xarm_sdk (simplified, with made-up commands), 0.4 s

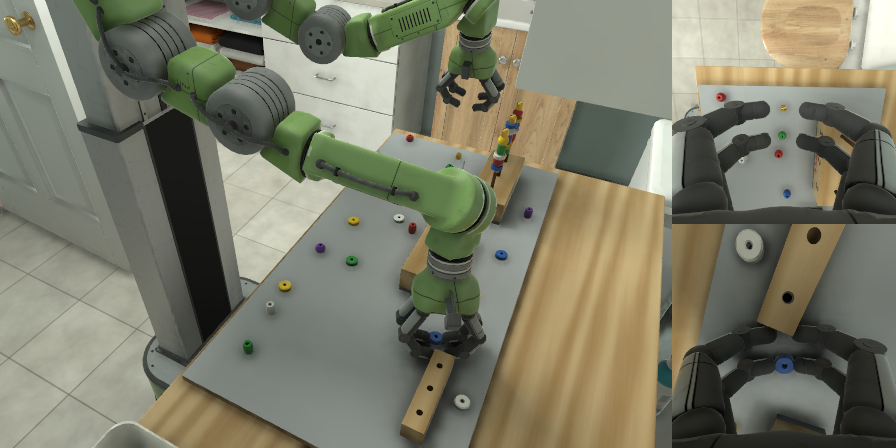R 633 -212 13, 8 -17 -98, -91 -42 0, 12, tips 18 -14 129, 18 14 130, -18 17 130, -18 -17 130. L 498 334 150, 1 29 -96, 100 0 0, 26, tips 18 21 131, 18 -21 131, -18 -21 131, -18 21 131. Base. Camera 713 -689 649, -36 68 -64, 88 47 0
right.set_servo_cartesian([633.2, -211.8, 12.9, -179.8, -10.6, -65.3])
right.set_gripper_position(82)
right.move_thumb(18.4, -13.7, 129.4)
right.move_index(18.4, 14.5, 130.2)
right.move_middle(-18.4, 16.8, 130.0)
right.move_ring(-18.4, -16.8, 130.1)
left.set_servo_cartesian([497.6, 333.8, 149.7, 179.7, -17.0, 89.9])
left.set_gripper_position(175)
left.move_thumb(18.4, 21.0, 130.6)
left.move_index(18.4, -20.9, 130.8)
left.move_middle(-18.4, -20.9, 130.8)
left.move_ring(-18.4, 20.9, 130.8)
base.move(0.0, 0.0, 0.0)

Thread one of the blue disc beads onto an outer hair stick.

right.set_servo_cartesian([634.5, -212.1, 10.5, -180.1, -10.8, -64.9])
right.set_gripper_position(116)
right.move_thumb(18.4, -15.8, 130.5)
right.move_index(18.4, 17.1, 130.4)
right.move_middle(-18.4, 16.8, 132.0)
right.move_ring(-18.4, -15.8, 132.1)
left.set_servo_cartesian([498.9, 333.8, 149.1, 179.8, -17.0, 89.9])
left.set_gripper_position(177)
left.move_thumb(18.4, 21.1, 131.0)
base.move(0.1, 0.1, 0.0)
